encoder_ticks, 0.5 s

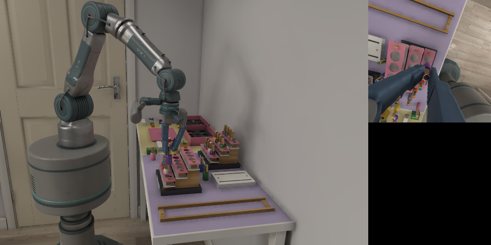R joints 65 22 106 -2 54 -132, 240 -459 939, -4 2 -100, -93 37 4, 12. Torso joints 100. Base. Camera -228 -1253 1305, 54 80 -28, 83 -55 3
2786,2301,3250,2030,2663,546,12,100,0,0,2048

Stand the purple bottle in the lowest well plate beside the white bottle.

2791,2340,3261,2024,2607,546,0,100,0,0,2048
